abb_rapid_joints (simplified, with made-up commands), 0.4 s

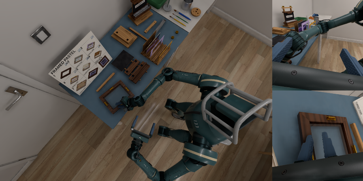R joints 67 8 -74 78 -154 61 1, 627 74 49, 73 28 -62, 68 -40 61, 22. L joints 31 49 -16 111 -46 70 -67, 398 134 225, -6 -100 -7, -98 8 -20, 110. Torso joints 254. Base. Camera 449 179 1154, 7 -23 -97, -95 -31 0
T_ROB_R: MoveAbsJ [66.9,7.5,-74.2,78.2,-153.9,61.5,0.9], v10, fine, tool0;
T_ROB_R: g_MoveTo 21.6;
T_ROB_L: MoveAbsJ [30.7,48.5,-15.7,110.7,-46.4,69.7,-67.4], v10, fine, tool0;
T_ROB_L: g_MoveTo 110.0;
Set_torso [253.8];
Set_base [0.0,0.0,0.0];

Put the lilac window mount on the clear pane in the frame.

T_ROB_R: MoveAbsJ [68.6,12.6,-71.7,85.4,-148.6,64.9,-1.0], v100, fine, tool0;
T_ROB_L: MoveAbsJ [30.8,48.5,-15.7,110.7,-46.4,69.7,-67.4], v10, fine, tool0;
